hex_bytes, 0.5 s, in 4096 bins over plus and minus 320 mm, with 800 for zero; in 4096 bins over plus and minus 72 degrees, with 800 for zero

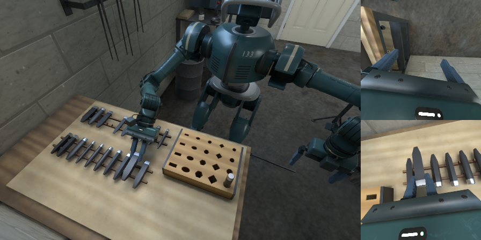R -156 588 349, -26 70 -67, -95 -5 31, 22. L 446 550 279, 0 100 0, 85 0 -53, 110. Base. Camera 664, 1 74 67, 100 -1 0

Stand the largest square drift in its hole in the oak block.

8EF6B572B80E96533FFFF800800800800800800000800800800
